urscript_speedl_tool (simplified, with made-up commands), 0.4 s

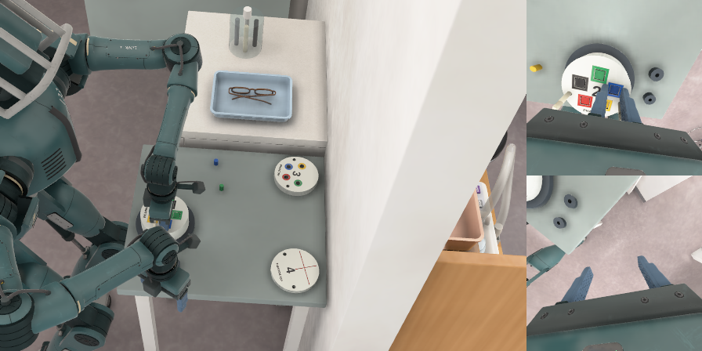R -122 1378 691, 1 100 0, 85 -1 -53, 80. L -144 1459 933, 1 100 0, -9 0 -100, 22. Base. Camera 2347, 5 80 60, 100 -7 0

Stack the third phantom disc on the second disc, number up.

right: speedl(in_tool([0.000, 0.000, 0.000, 0.00, 0.00, 0.00]), a=5)
right: rq_move(69)
left: speedl(in_tool([0.138, -0.095, -0.014, 0.06, 0.30, -0.10]), a=5)
left: rq_move(115)
set_base([0.000, 0.000, 0.000])
